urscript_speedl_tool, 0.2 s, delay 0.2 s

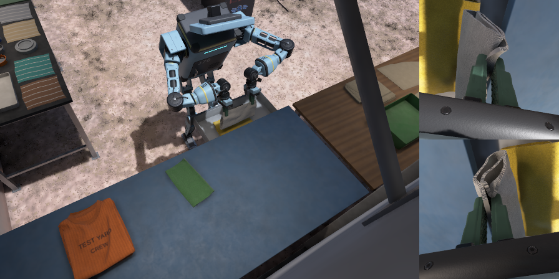R 191 1412 1155, 16 94 -30, -47 34 81, 7. L 370 1410 1262, 18 94 -30, 48 -35 -81, 8. Base. Camera 2323, 5 83 56, 100 -6 0

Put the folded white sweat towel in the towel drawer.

speedl(in_tool([0.000, 0.022, 0.144, 0.00, 0.00, 0.00]), a=5) # right
rq_move(241) # right
speedl(in_tool([0.003, -0.021, 0.143, 0.00, 0.00, 0.00]), a=5) # left
rq_move(244) # left
set_base([0.000, 0.000, 0.00])
